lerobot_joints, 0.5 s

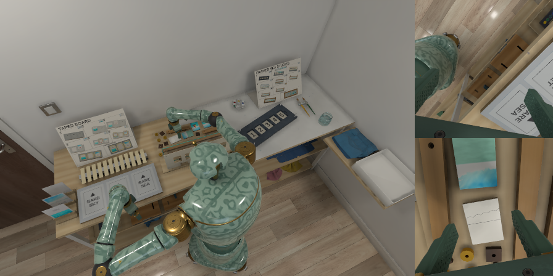R joints 87 25 -87 56 114 -102 -10, 616 -230 78, -2 -2 -100, -95 30 1, 70. L joints 84 78 -64 134 140 -126 11, 347 325 215, 1 1 -100, 100 2 1, 110. Torso joints 317. Base. Camera -202 337 1382, 39 -42 -82, -74 -67 -1
{"right_j1.pos": 87.3, "right_j2.pos": 25.2, "right_j3.pos": -87.0, "right_j4.pos": 55.8, "right_j5.pos": 114.4, "right_j6.pos": -102.2, "right_j7.pos": -10.0, "right_grip.pos": 63, "left_j1.pos": 83.7, "left_j2.pos": 77.6, "left_j3.pos": -63.9, "left_j4.pos": 133.5, "left_j5.pos": 140.1, "left_j6.pos": -125.9, "left_j7.pos": 11.1, "left_grip.pos": 100, "t1.pos": 316.9, "forward.pos": 0.0, "left.pos": 0.0, "turn_left.pos": 0.0}

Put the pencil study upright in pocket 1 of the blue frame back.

{"right_j1.pos": 86.3, "right_j2.pos": 24.8, "right_j3.pos": -86.6, "right_j4.pos": 54.6, "right_j5.pos": 113.1, "right_j6.pos": -99.7, "right_j7.pos": -9.1, "right_grip.pos": 63, "left_j1.pos": 83.7, "left_j2.pos": 77.6, "left_j3.pos": -63.9, "left_j4.pos": 133.5, "left_j5.pos": 140.0, "left_j6.pos": -125.8, "left_j7.pos": 11.0, "left_grip.pos": 100, "t1.pos": 316.9, "forward.pos": 0.1, "left.pos": 0.2, "turn_left.pos": 0.0}
